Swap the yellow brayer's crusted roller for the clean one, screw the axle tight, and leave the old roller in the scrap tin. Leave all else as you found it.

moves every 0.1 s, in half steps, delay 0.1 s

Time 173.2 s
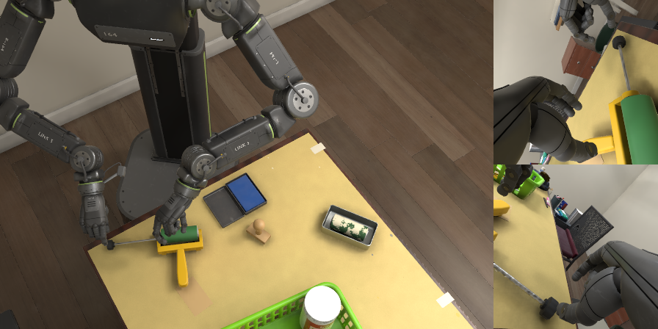C558 R412823396509594467512466407020t512516604i512562605m506536562r492534556l482533550e342769470 L455816394510589456585515550044t512489605i520432605m505432606r491466555l482467549e531773468

L522508448518560480500
L521508450513548484500
L516508459510534490500
L510504471506522495500
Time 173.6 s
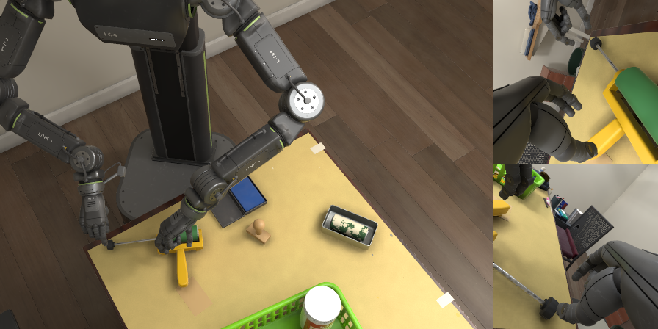C558 R412823396509594467512466407020t512516604i512562605m506536562r492534556l482533550e342769471 L458818387507592461597503524044t512489605i520432605m505432606r491466555l482467549e533760455

R500498503
L502500493502506499500
hold
hold
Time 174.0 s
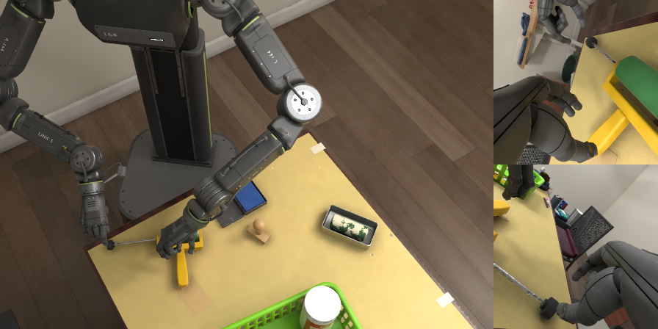C558 R412823396509594467512466407020t512516604i512562605m506536562r492534556l482533550e342769471 L459818383505593463599500515044t512489605i520432605m505432606r491466555l482467549e531757451

L500500503
hold
hold
hold
L498498504
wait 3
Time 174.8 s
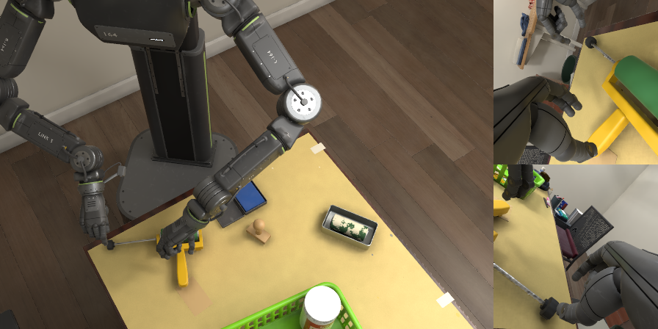C558 R412823396509594467512466407020t512516604i512562605m506536562r492534556l482533550e342769471 L459818383506593463599500515044t512489605i520432605m505432606r491466555l482467549e531757451

R500502503i500501500 L498510501m500501500l501501501
R498506504 L500524500t500494499i500503500m500504499l501501500
R498514507 L500544500t500499500i500501500m500501500l501500501
R498520507 L499560498
R498524510 L499564498t500502500
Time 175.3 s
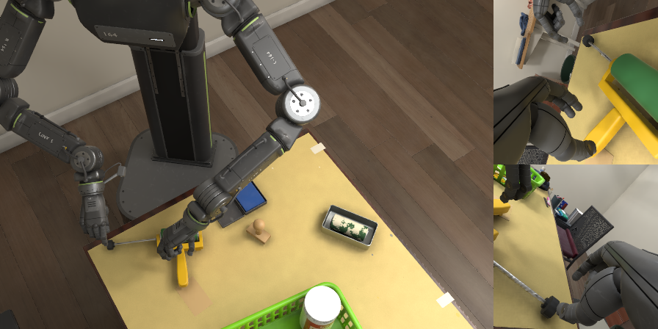C558 R412823396509594467512466407021t512516604i512563605m506536562r492534556l482533550e342770471 L459821383506593463599500515039t512486605i520434605m505435605r491466555l482467550e530758451

R496526508 L500560500m500499500
R496522508 L500544500
R498516507 L501530502
L500516503
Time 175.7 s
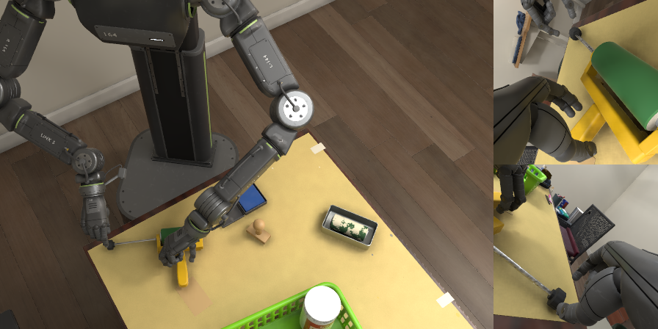C558 R411827397509594467511466407021t512516604i512563605m506536562r492534556l482533550e343771472 L459831383506593463599500515042t512488605i520433605m505433606r491466555l482467550e527762451

R500504503500502500500
hold
R498500501
hold
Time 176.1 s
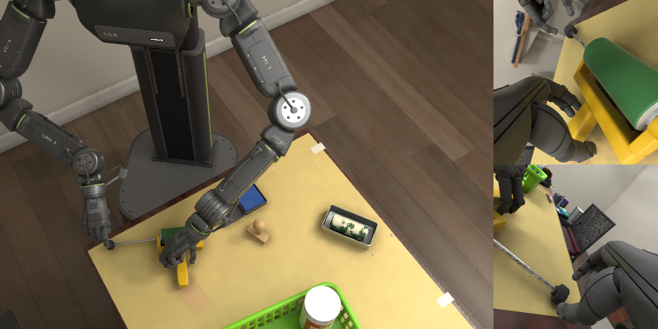C558 R411829398509594467511466407021t512516604i512563605m506536562r492534556l482533550e343772473 L459833383506593463599500515042t512488605i520433605m505433606r491466555l482467550e526763451

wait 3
L498498501
hold
hold
Lt500494500i500506500m500506500
Lt500489500i500511500m500512500
Lt500488500i500512500m500513500
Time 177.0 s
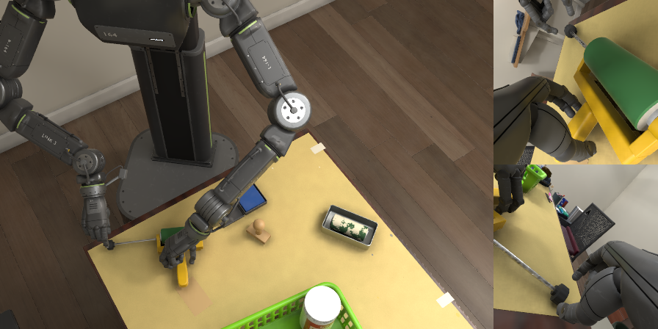C558 R411829398509594467511466407021t512516604i512563605m506536562r492534556l482533550e343772473 L459833383506593463599500515037t512486605i520436606m505436606r491466555l482467550e526763451

Lt500494500i500506500m500506500
Lt501492498i500505499m500504498l500500499
Lt502481494i499508497m500508496r500500498l500500498
Lt503471488i498513495m499513493
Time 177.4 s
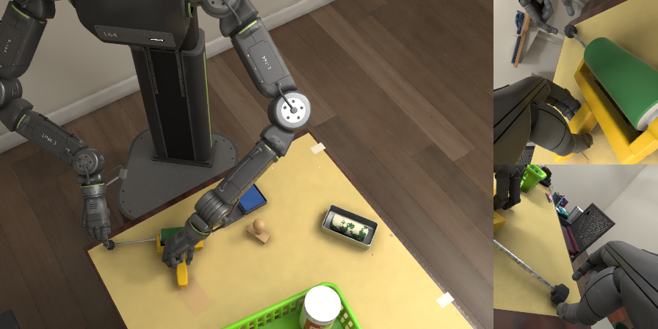C558 R411829398509594467511466407021t512516604i512563605m506536562r492534556l482533550e343772473 L459833383506593463599500515020t513477605i520445605m505444605r491466555l482467550e526763451

Lt503472488i498513495m499514494r500500498l501500498
Lt503472488i498514495m499515494r500500498l501500498
Lr500500498
Lr500500498l500500498
Lr500500498l500500498
hold
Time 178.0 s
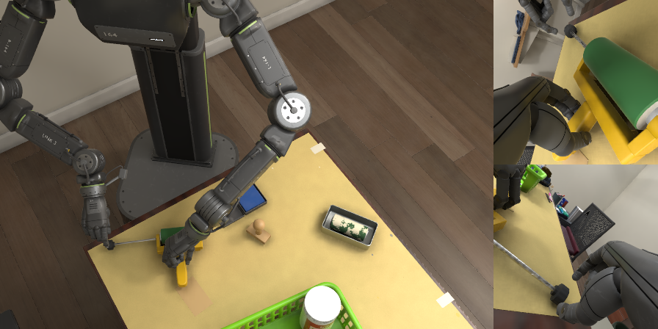C558 R411829398509594467511466407021t512516604i512563605m506536562r492534556l482533550e343772473 L459833383506593463599500515017t512475604i519446605m505445605r492466551l482467546e526763451

Lr500500498l500500498
hold
L498498504
L499498508m499515493r500499498l500499499
L498498510
hold
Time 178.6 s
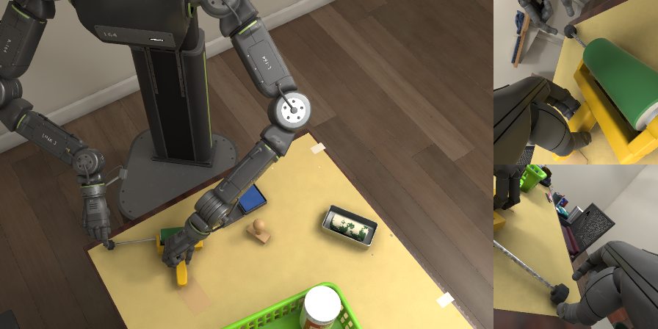C558 R411829398509594467511466407021t512516604i512563605m506536562r492534556l482533550e343772473 L459833383506593463599500515017t512475604i519446605m505445605r492466549l482467544e526763451

L498498507
L498500504
L500504503
L500508503
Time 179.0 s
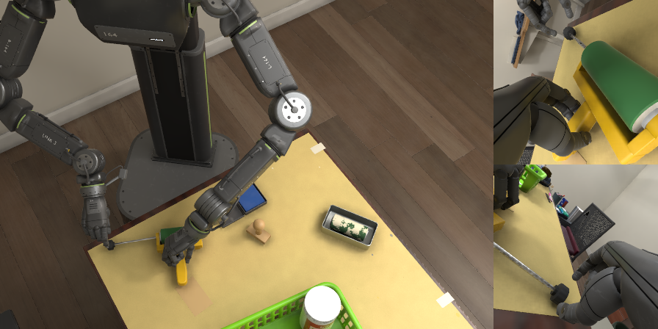C558 R411829398509594467511466407021t512516604i512563605m506536562r492534556l482533550e343772473 L459833384506593463599500515017t512475604i519446605m505445605r492465548l482466544e526763452

L500510503
hold
hold
hold
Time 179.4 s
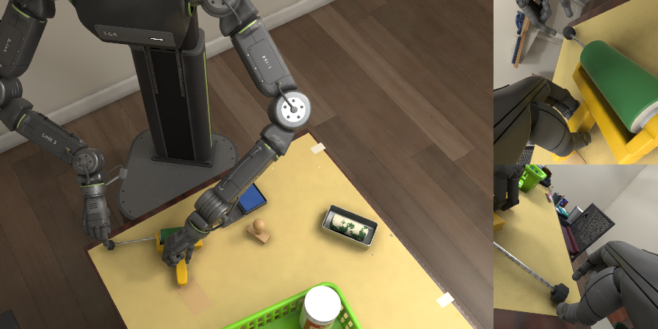C558 R411829398509594467511466407021t512516604i512563605m506536562r492534556l482533550e343772473 L459833384505592462599500515017t512475604i519446605m505445605r492465548l482466544e526763452

R500504497
R500510497
R502518493500498500500e511502494
R504526492e515504493
R504526489
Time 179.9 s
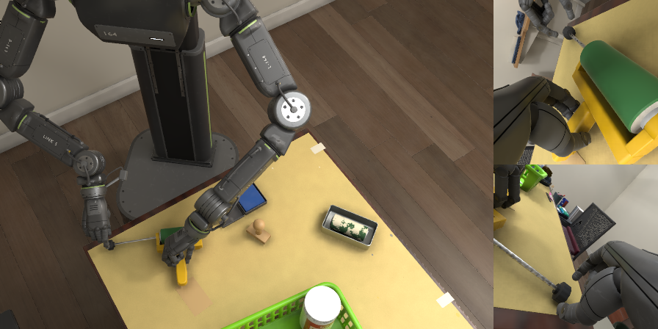C558 R411830397509594467511466407021t512516604i512563605m506536562r492534556l482533550e344773473 L459833384505592462599500515017t512476604i519446605m505445605r492465548l482466544e526763452

R504522492
hold
hold
hold
